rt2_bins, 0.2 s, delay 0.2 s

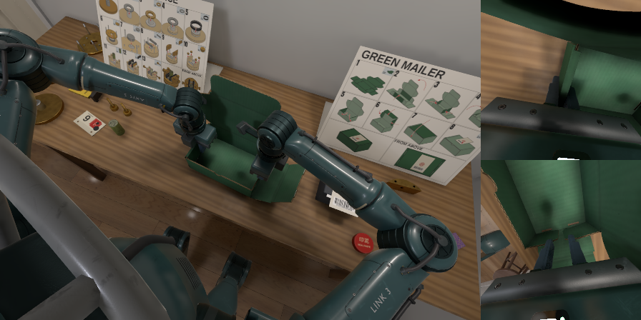R 421 -113 76, 1 1 -100, 99 -10 1, 29. L 439 101 29, 1 0 -100, -9 -100 0, 9. Base. Camera 166 -127 648, 41 14 -90, 37 -93 3

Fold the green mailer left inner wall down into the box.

0 128 128 128 128 128 128 183 129 129 129 127 108 128 240 128 128 128
